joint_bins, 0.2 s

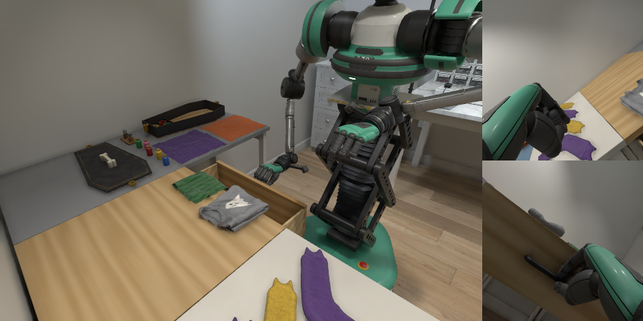R joints -9 33 -47 71 -120 -58 155, 359 -220 664, 80 7 -60, 60 6 80, 4, tips 15 38 124, 18 57 126, 5 57 125, -13 56 122, -28 53 109. L joints 92 58 -122 134 -16 -66 108, 470 117 964, 57 -10 -82, -80 14 -58, 0, tips 21 -44 80, 17 -47 124, 6 -44 74, -10 -40 66, -23 -38 60. Torso joints 303. Base. Camera 1037 405 1330, -58 -64 -50, -72 69 -5

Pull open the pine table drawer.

123 130 128 132 129 126 126 0 128 128 128 128 127 128 128 128 128 128 128 128 128 128 128 128 128 128 128 128 128 128 0 128 128 128 128 128 128 128 128 128 128 128 128 128 128 128 128 128 128 128
